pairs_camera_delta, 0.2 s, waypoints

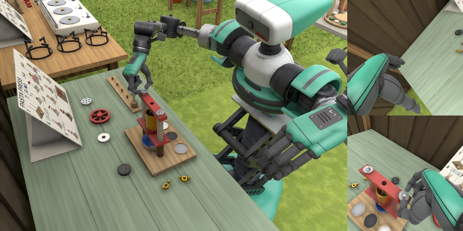R -108 -85 974, 28 85 44, -68 50 -54, 10, tips 17 29 107, 18 64 108, 6 45 63, -10 43 56, -22 42 51. L 226 85 525, -3 74 67, 97 -13 19, 96, tips 15 12 123, 21 -106 124, 4 -106 125, -13 -107 122, -28 -104 102. Base. Camera 1592, 3 -74 -67

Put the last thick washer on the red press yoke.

R: position x=+0 y=+6 z=+5 grip=-10 thumb thumb_x=+0 thumb_y=+6 thumb_z=-3 index index_x=+2 index_y=-8 index_z=-4 middle middle_x=+0 middle_y=+0 middle_z=+0 ring ring_x=+0 ring_y=+0 ring_z=+0 little little_x=+0 little_y=+0 little_z=+0 | L: position x=+0 y=+0 z=+0 | base forward=+0 left=+0 turn_left=+0.0
